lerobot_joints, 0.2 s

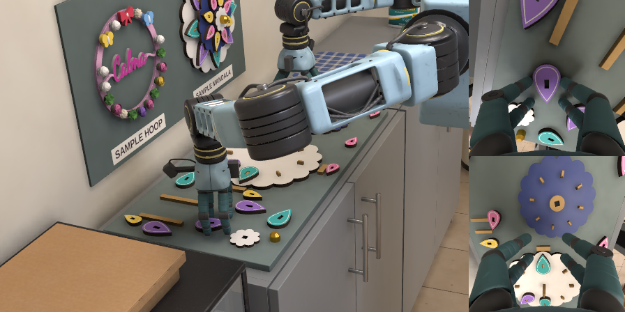R joints 73 46 -77 104 -102 93 56, 468 -179 96, 0 0 -100, -100 1 0, 45, tips 19 -30 131, 19 31 131, -19 30 131, -19 -30 132. L joints 84 61 -103 106 -98 73 -21, 450 275 30, 0 0 -100, 40 -92 0, 40, tips 18 27 131, 19 -29 131, -19 -28 131, -19 27 131. Torso joints 676. Base. Camera -179 1299 747, 44 -78 -44, -89 -45 -9
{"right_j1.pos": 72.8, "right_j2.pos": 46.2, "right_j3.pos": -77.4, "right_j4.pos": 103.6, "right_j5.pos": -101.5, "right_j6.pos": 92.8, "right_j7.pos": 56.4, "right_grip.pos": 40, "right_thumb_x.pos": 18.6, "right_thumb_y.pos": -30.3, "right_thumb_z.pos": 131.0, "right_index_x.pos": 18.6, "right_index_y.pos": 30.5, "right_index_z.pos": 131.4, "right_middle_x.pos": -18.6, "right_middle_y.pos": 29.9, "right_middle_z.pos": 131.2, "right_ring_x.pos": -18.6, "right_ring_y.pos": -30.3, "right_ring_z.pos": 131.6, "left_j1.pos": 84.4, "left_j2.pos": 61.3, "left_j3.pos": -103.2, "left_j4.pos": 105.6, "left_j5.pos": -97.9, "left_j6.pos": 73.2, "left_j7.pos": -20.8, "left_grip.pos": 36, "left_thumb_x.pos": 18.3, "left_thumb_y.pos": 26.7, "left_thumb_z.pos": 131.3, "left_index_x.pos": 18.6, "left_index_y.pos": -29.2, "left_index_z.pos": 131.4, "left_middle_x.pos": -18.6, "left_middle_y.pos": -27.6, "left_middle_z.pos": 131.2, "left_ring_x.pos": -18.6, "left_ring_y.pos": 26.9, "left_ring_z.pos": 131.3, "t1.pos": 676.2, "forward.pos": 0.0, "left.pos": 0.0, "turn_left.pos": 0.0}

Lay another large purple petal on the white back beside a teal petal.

{"right_j1.pos": 73.8, "right_j2.pos": 46.2, "right_j3.pos": -78.5, "right_j4.pos": 103.5, "right_j5.pos": -101.0, "right_j6.pos": 92.3, "right_j7.pos": 56.5, "right_grip.pos": 40, "right_thumb_x.pos": 18.6, "right_thumb_y.pos": -30.4, "right_thumb_z.pos": 131.0, "right_index_x.pos": 18.6, "right_index_y.pos": 30.1, "right_index_z.pos": 131.4, "right_middle_x.pos": -18.6, "right_middle_y.pos": 29.4, "right_middle_z.pos": 131.3, "right_ring_x.pos": -18.6, "right_ring_y.pos": -30.0, "right_ring_z.pos": 131.5, "left_j1.pos": 85.9, "left_j2.pos": 61.0, "left_j3.pos": -105.4, "left_j4.pos": 105.3, "left_j5.pos": -97.2, "left_j6.pos": 72.2, "left_j7.pos": -20.9, "left_grip.pos": 20, "left_thumb_x.pos": 18.3, "left_thumb_y.pos": 21.7, "left_thumb_z.pos": 131.3, "left_index_x.pos": 18.6, "left_index_y.pos": -23.2, "left_index_z.pos": 131.4, "left_middle_x.pos": -18.6, "left_middle_y.pos": -22.6, "left_middle_z.pos": 131.2, "left_ring_x.pos": -18.6, "left_ring_y.pos": 21.9, "left_ring_z.pos": 131.3, "t1.pos": 675.9, "forward.pos": -0.2, "left.pos": 0.2, "turn_left.pos": 0.0}
